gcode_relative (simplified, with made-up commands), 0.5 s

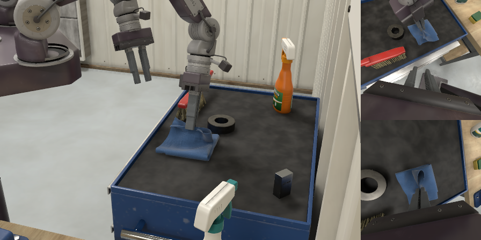R 395 -357 59, -27 -24 -93, -69 -63 36, 3. L 344 -147 132, 3 -42 -91, -100 -8 0, 25. Camera -131 -1294 626, 41 79 -46, 89 -47 0

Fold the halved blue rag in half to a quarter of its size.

T1 G91 G1 X9.6 Y9.1 Z-29.8 A-0.5 B0.4 C0.2 S18.1
